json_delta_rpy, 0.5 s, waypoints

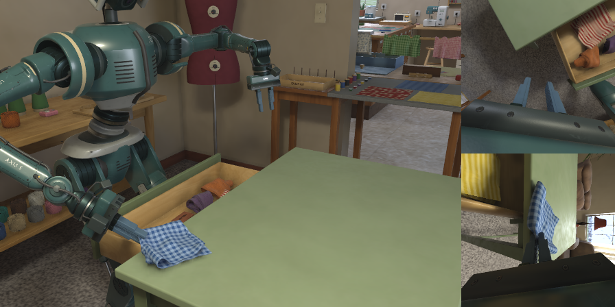R 442 -359 828, 76 39 -52, 47 23 85, 4. L 353 397 949, 13 0 -99, -64 -76 -9, 31. Base. Camera 1108 -981 1362, -52 78 -35, 84 55 -2

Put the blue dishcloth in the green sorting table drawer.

{"right": {"position": {"x": 3.4, "y": 2.5, "z": 8.9}, "rotation": {"roll": -1.6, "pitch": 2.5, "yaw": 0.2}, "grip": 0.00}, "left": {"position": {"x": -0.1, "y": -0.1, "z": 0.2}}, "base": {"forward": -0.1, "left": 0.0, "turn_left": 0.0}}
